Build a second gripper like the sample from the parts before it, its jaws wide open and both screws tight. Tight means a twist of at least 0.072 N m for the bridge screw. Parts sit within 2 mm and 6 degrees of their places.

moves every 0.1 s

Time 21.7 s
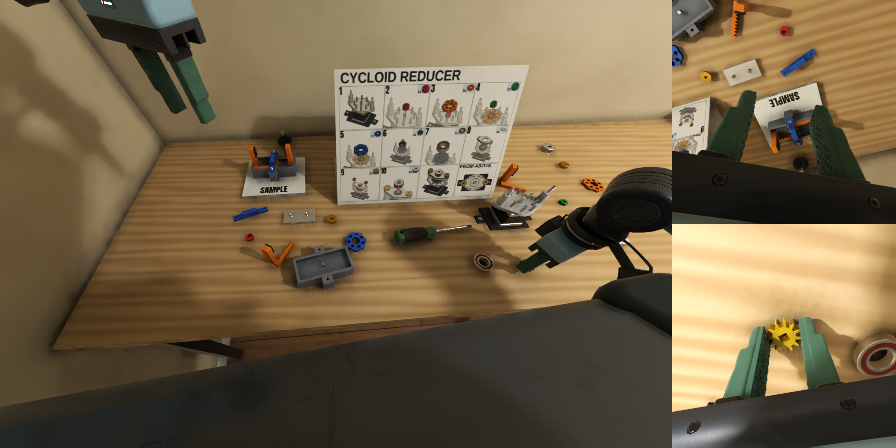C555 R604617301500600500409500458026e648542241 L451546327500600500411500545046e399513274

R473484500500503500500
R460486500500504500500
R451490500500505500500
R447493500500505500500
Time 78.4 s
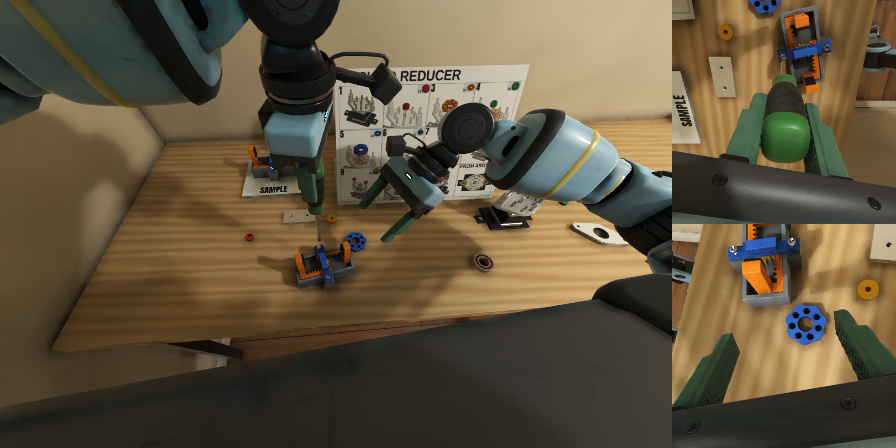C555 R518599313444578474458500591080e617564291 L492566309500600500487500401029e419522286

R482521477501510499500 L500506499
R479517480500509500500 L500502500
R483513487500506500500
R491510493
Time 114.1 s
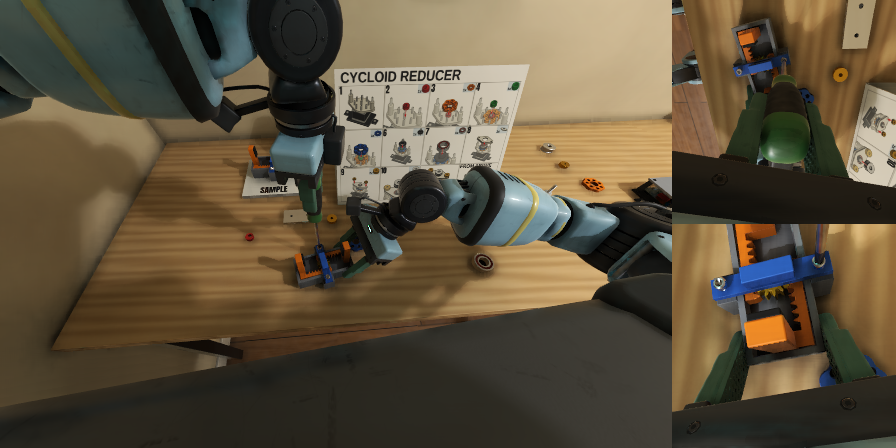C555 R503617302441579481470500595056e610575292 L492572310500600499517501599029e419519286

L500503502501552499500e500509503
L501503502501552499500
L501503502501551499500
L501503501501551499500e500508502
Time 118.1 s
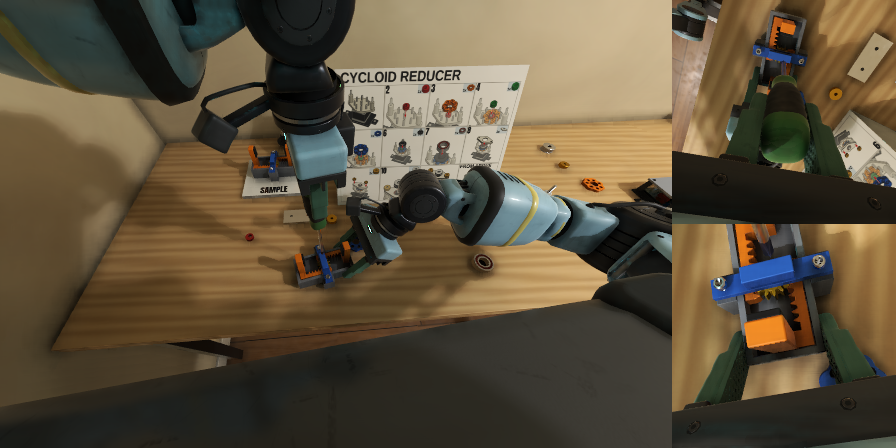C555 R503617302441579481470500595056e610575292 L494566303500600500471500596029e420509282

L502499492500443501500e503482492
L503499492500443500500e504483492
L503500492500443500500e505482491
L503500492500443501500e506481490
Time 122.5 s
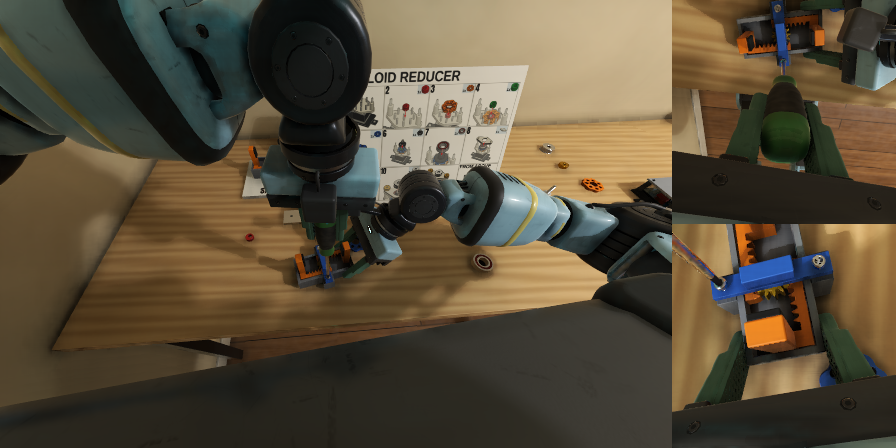C555 R503617302441579481470500595056e610575292 L498571294500600499600500496029e421526288

L501505500501557499500e501512503
L501505500501556499500e500511502
L500505500501550500500
L500505500501540500500
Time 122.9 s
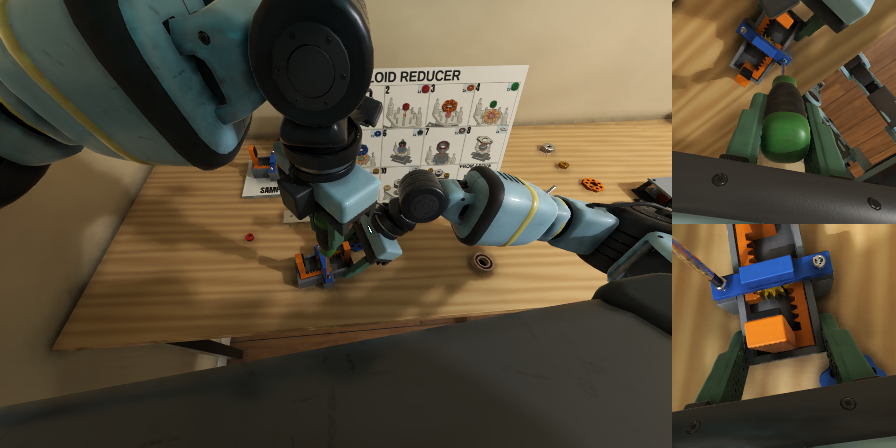C555 R503617302441579481470500595056e610575292 L498571294500600499566500425029e422530289

L500505501501524500500
hold
L500505501501502500500
L500505501501501500500
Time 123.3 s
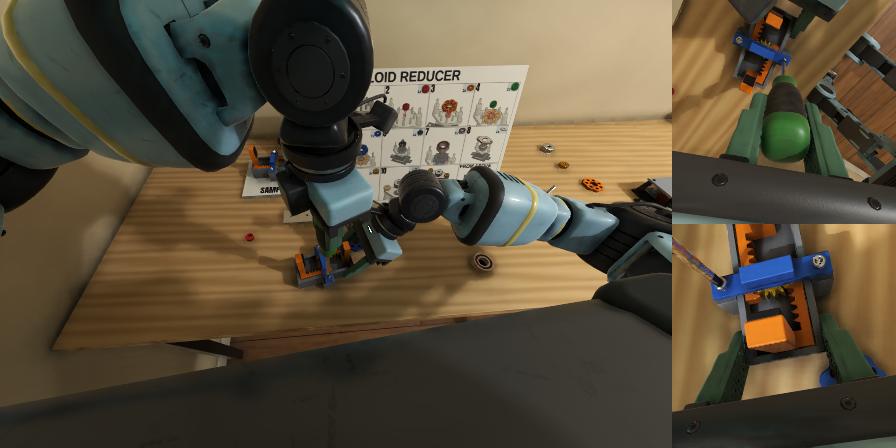C555 R503617302441579481470500595056e610575292 L498571294500600499549499413029e422531289

hold
L500504501
L500501501
L500496501501499500500
L500494501501489500500
L500494501501474500500e499490499
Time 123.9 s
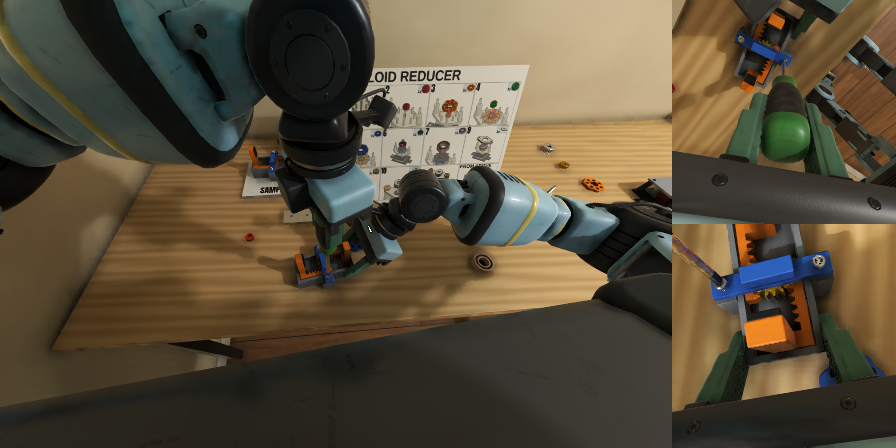C555 R503617302441579481470500595056e610575292 L498570294500600500555500416029e422530289

L499497500500459500500e498488497
L499498500500449500500
L499500501500444501500
L499500501500443501500e497489497
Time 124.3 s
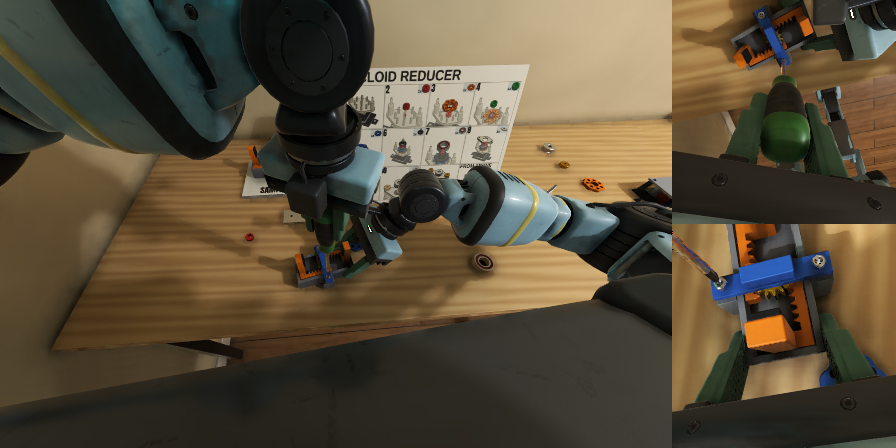C555 R503617302441579481470500595056e610575292 L498569294500600500593500463029e422525288

L499500500500442500500
L498499500500442500500e498487496
L498500500500442501500
L499500499500443501500e498485495
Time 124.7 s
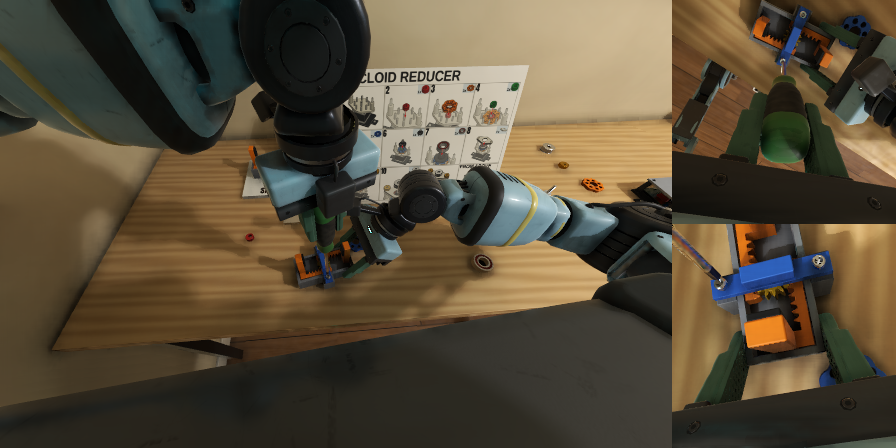C555 R503617302441579481470500595056e610575292 L497569294500600500583500556029e421521286

L499500499500443500500
L499499499501442500500e499484494
L499500499500442501500
L500500498500442501500
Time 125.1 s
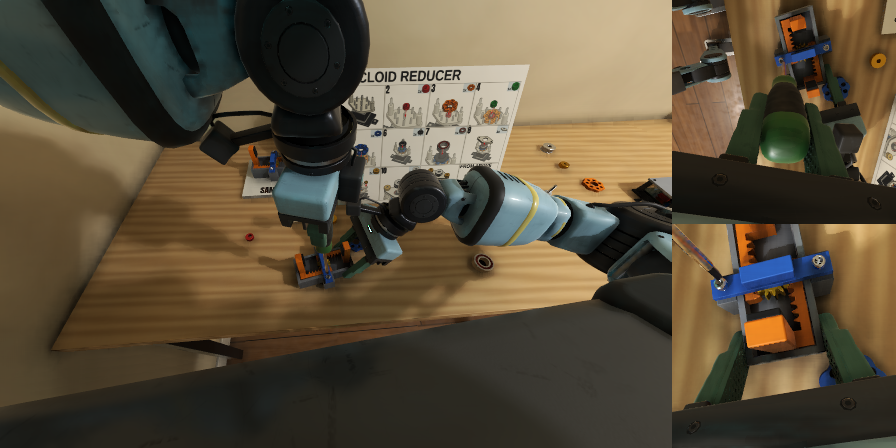C555 R503617302441579481470500595056e610575292 L497569294500600500521500598029e420514284

L500500499500442500500e501483493
L500499498500443500500
L500499499500442500500
L501500499500442501500e504482492
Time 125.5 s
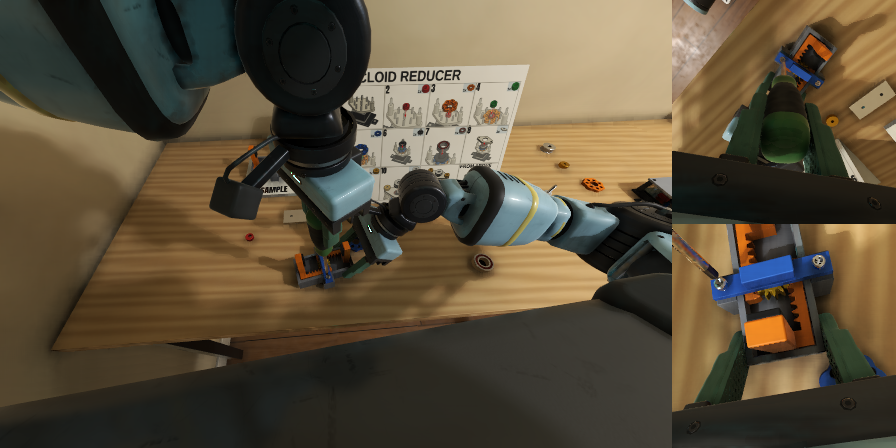C555 R503617302441579481470500595056e610575292 L497569293500600500430500571029e421507281

L501500499500443501500
L502499499501443500500e506480490
L501500499501442500500
L501500500500443500500
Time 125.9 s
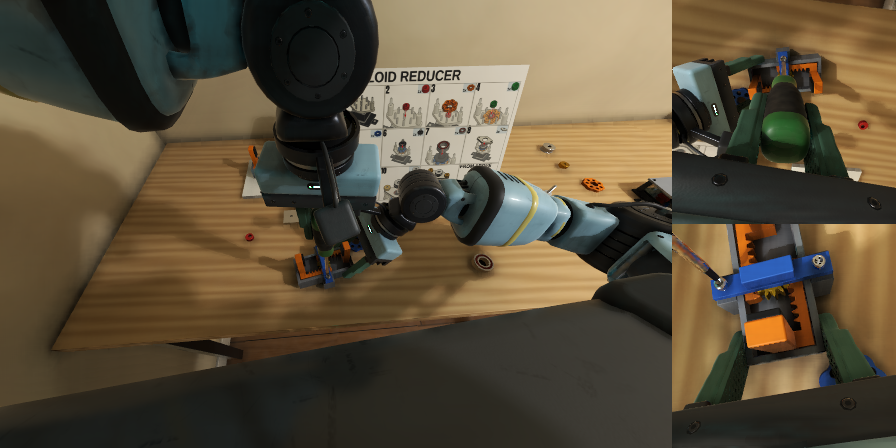C555 R503617302441579481470500595056e610575292 L497569293500600500400500493029e423499277

L501500500500450500500e504493496
L501499501500460501500e499506504
L501499500500476500500
L500500500500491500500e498505503
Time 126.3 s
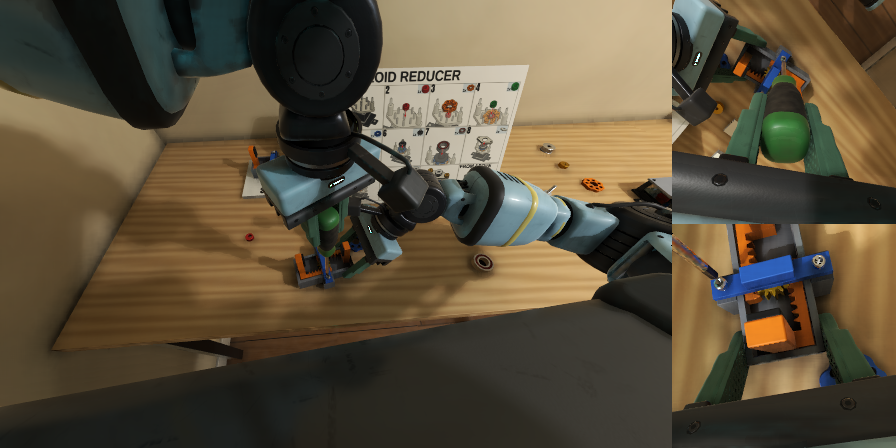C555 R503617302441579481469500595056e610575292 L498569293500600500421500438029e424499277

hold
hold
L501502501500500500500
L501504501
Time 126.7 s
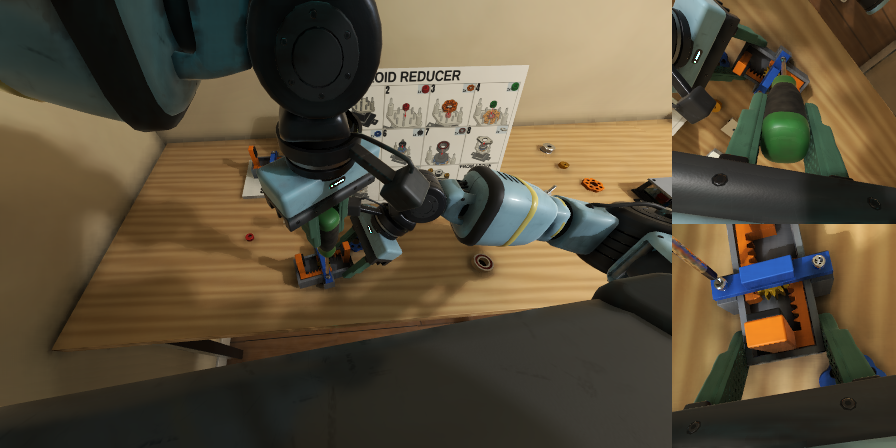C555 R503617302441579481470500595056e610575292 L498570293500600500422500437029e424500278

L501506501
L501507500500502500500
L500505500500513500500
L499505500501527499500
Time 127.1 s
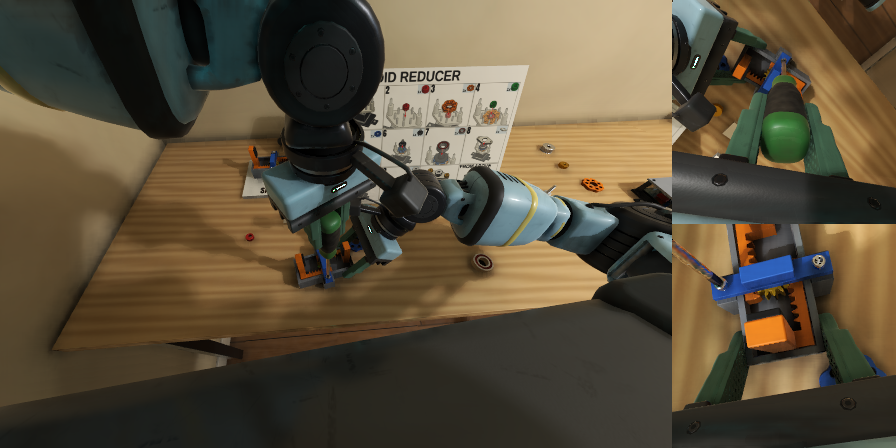C555 R503617302441579481470500595056e610575292 L498571293499600499418499443029e424501279

L499504500500541499500e495513506
L499504501500551499500e495516507
L499504501500554499500e495518508
L499504501500555499500e495519508
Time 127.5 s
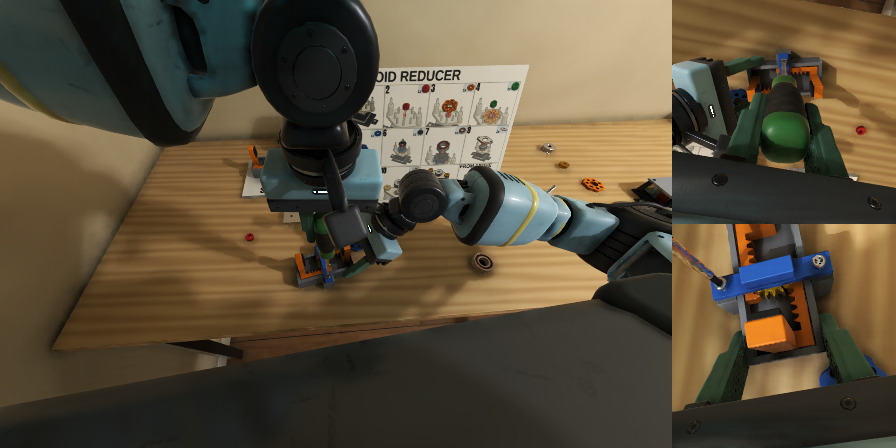C555 R503617302441579481470500595056e610575292 L498571293500600499400500510029e422507282

L499504501500555499500e495518507
L499504502500555499500e497516506
L499504502500555499500e496517506
L499504502500555499500e497515505
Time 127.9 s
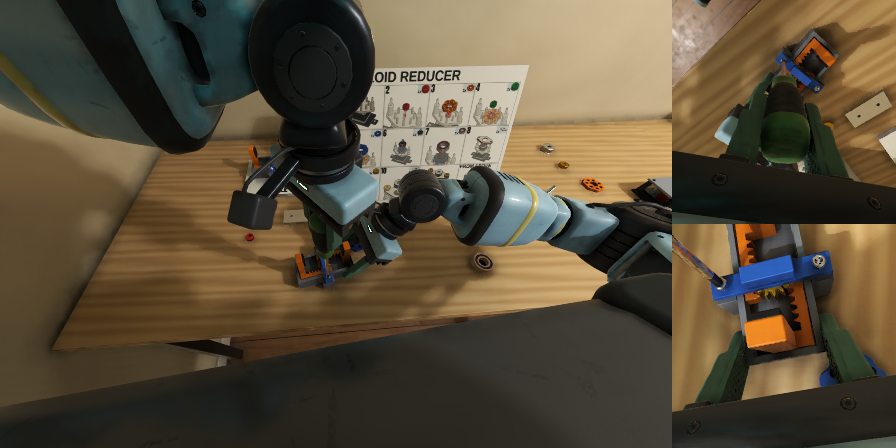C555 R503617302441579481470500595056e610575292 L497571293499600499431500573029e421514284

L499504502501555499500
L499504502501555499500
L500504503501555499500e498514504
L500504503500555499500e501513504
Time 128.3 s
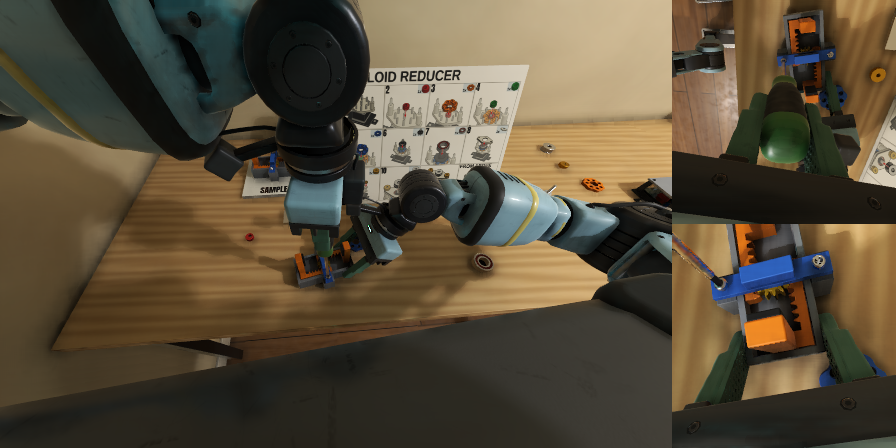C555 R503617302441579481470500595056e610575292 L497571293500600499507501600029e420520286

L500504502501555499500e501514504
L501504502501555499500e499512503
L501504502501555499500e500512503
L501504502501555499500e502511503
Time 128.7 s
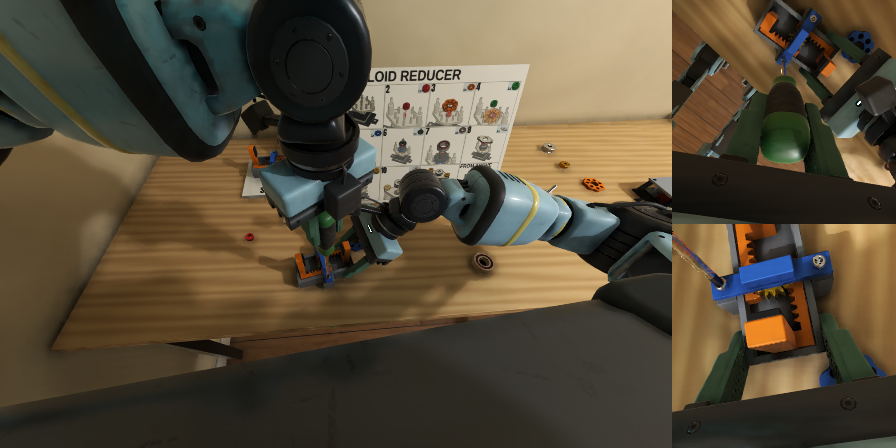C555 R503617302441579481470500595056e610575292 L497571294500600499584501555029e421524288

L501504502501555499500
L501504502501555499500
L501504501501555499500
L501504501501555499500e501510502
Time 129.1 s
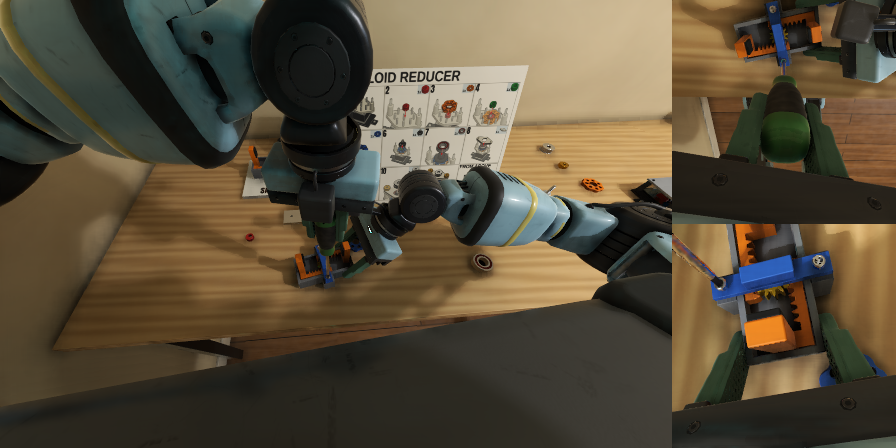C555 R503617302441579481470500595056e610575292 L498572294500600499597500476029e422530289

L501504501501555499500e500506501
L501504501501554499500
L501504500501546499500
L500504500501536499500
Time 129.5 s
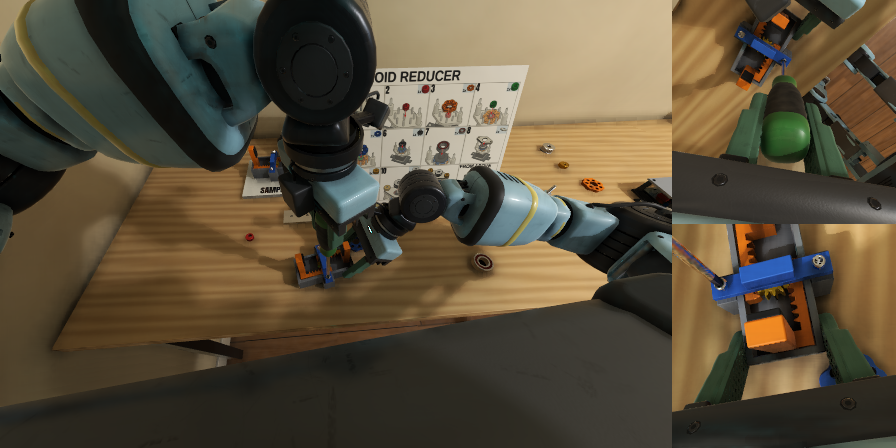C555 R503617302441579481470500595056e610575292 L498571294500600499554499416029e423532290

L500504501501520499500
L500504501501507499500
hold
hold
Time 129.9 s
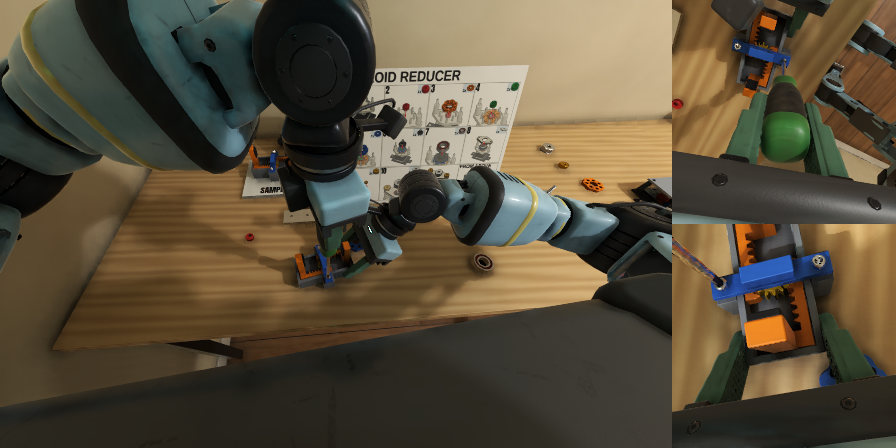C555 R503617302441579481470500595056e610575292 L498571294500600499538499407029e423533290

L500499501
L500496501501498500500
L500494502501486500500
L500495501501471500500e497489498
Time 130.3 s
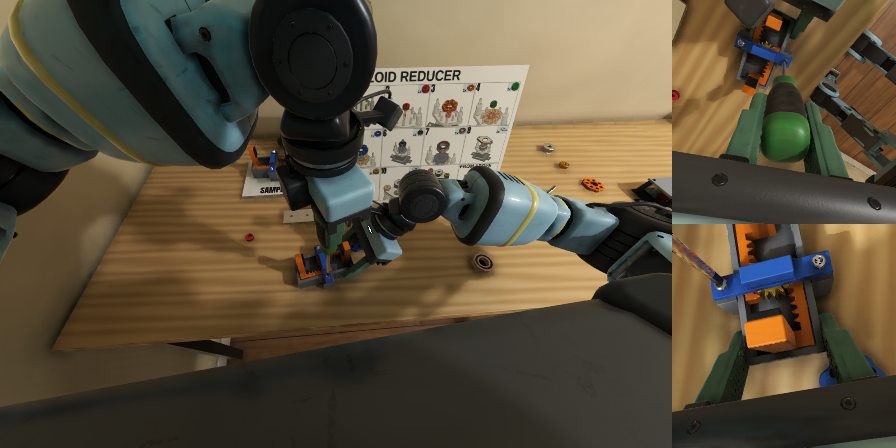C555 R503617302441579481470500595056e610575292 L498570294500600500546500411029e423532290

L499497500501457500500
L499499501501447500500
L499499501500443500500
L499500500500442500500e498488497
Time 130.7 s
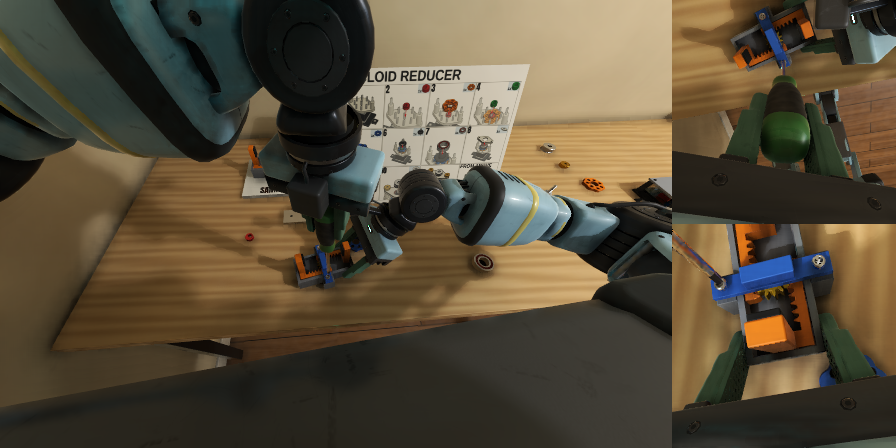C555 R503617302441579481470500595056e610575292 L498569294500600500597500476029e422528289

L499500500500443501500
L498499500500443501500
L498500499500442500500e497487496
L498500499500442500500
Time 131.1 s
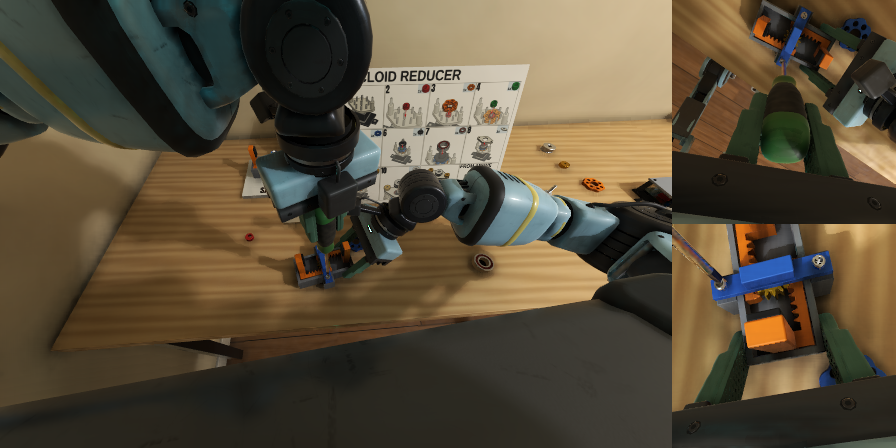C555 R503617302441579481469500595056e610575292 L497569294500600500581500559029e421523287

L499499499500442500500
L500500499500442500500e500487496
L500500499500442501500
L500500498500443501500
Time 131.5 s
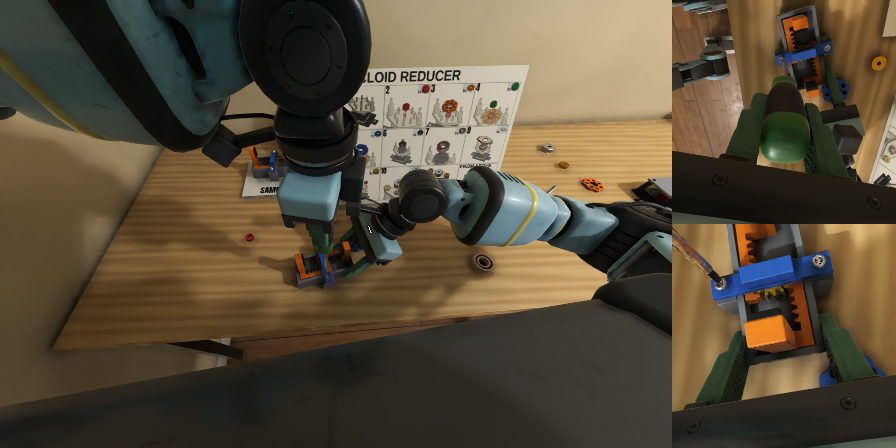C555 R503617302441579481469500595056e610575292 L497570294500600500507500600029e420517285

L500500498500443500500e500484494
L500500499500442500500
L500499499500442500500
L501499499500442500500e502483493
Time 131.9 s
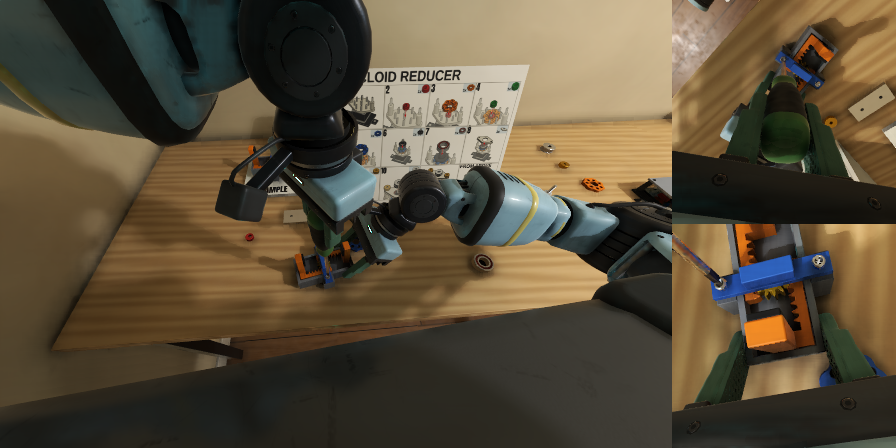C555 R503617302441579481470500595056e610575292 L497569293500600500436501577029e421511283

L501500499501442501500
L502500499500442501500
L502500500500443500500e505482492
L501499500500444500500
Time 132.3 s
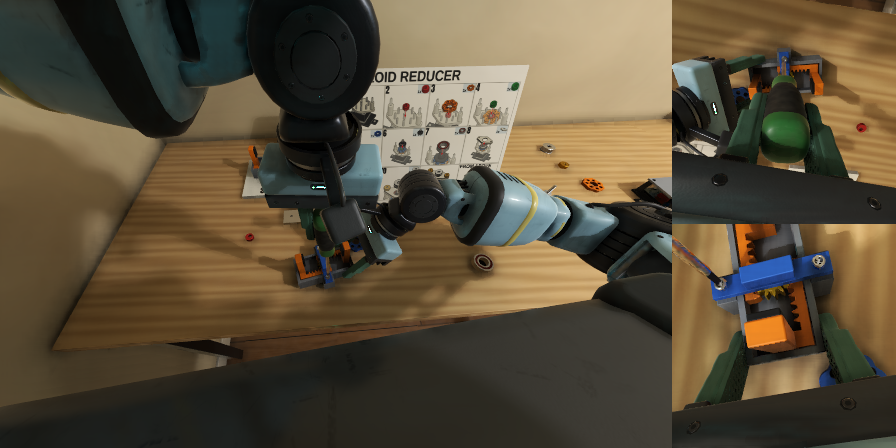C555 R503617302441579481470500595056e610575292 L498570293500600500400500501029e423503280

L501499500500452500500
L501500500500463500500
L500500500500479501500
L500500500
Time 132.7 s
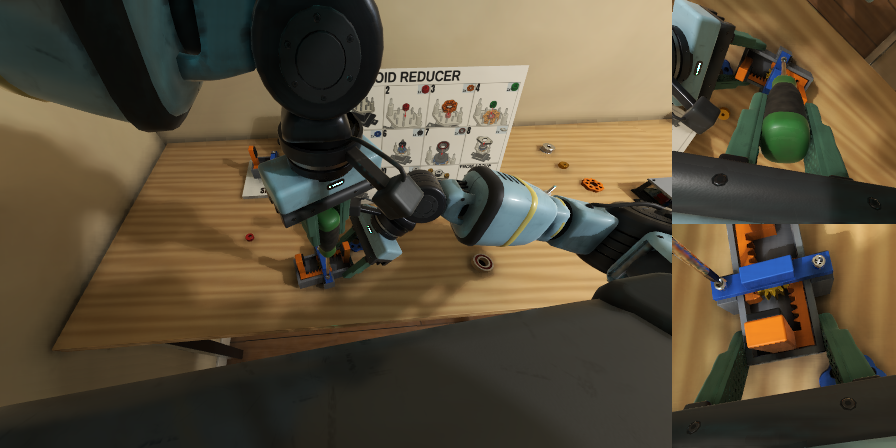C555 R503617302441579481470500595056e610575292 L498570293500600500415500447029e424499278

hold
hold
L500501500
L500503499
L500506499e501499499
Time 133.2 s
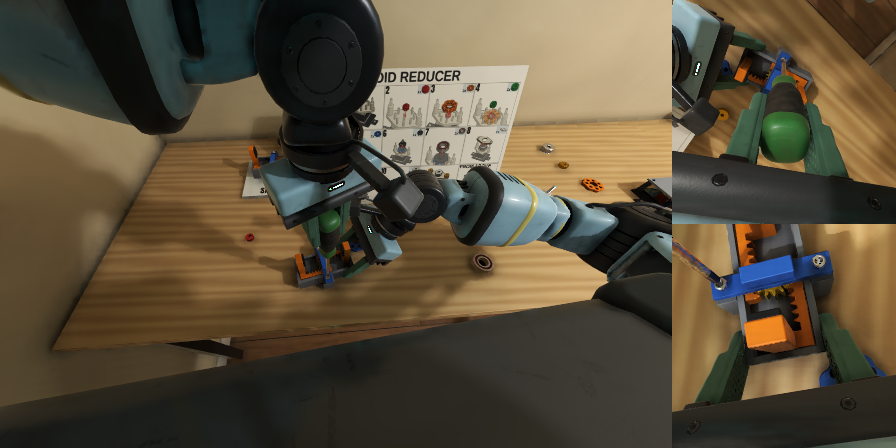C555 R503617302441579481470500595056e610575292 L498570293500600500415500447029e424499278

L500507500500502500500
L499505500500514500500
L499504500500529499500
L498504500500543499500e493516508
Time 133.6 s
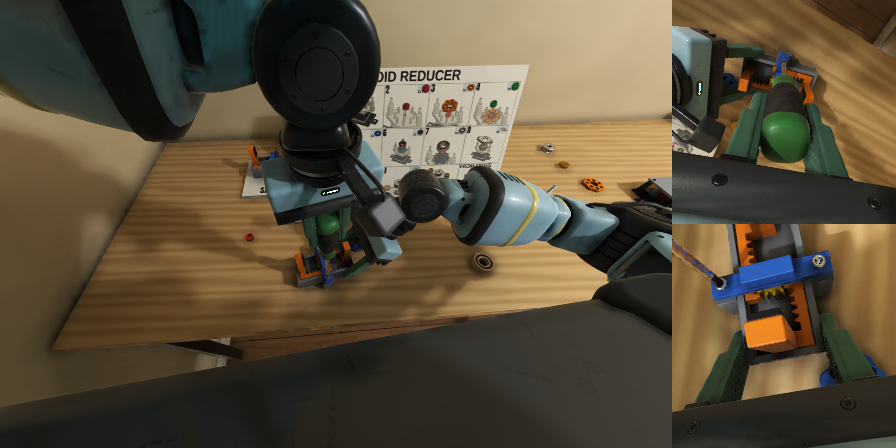C555 R503617302441579481470500595056e610575292 L498571293500600500403500475029e424501279

L499504501500553499500e495516508
L499504501500557499500e495518508
L498504502500558499500e495519508
L498503502500558499500e494520508
